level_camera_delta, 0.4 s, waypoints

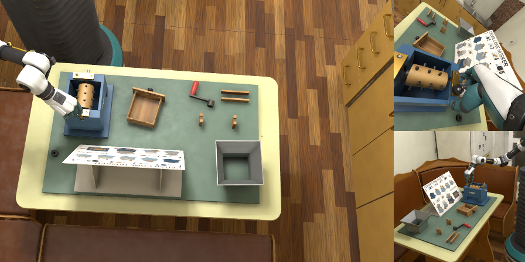R -347 1621 665, 0 100 0, 92 0 -38, 36, tips 15 11 124, 15 82 126, 7 43 74, -10 41 66, -21 39 59. Base. Camera 1817, 7 94 34, 100 -8 0

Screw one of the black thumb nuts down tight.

R503501499500500500501t500500500i500502499m500500500r500500499l499500500 B500500500
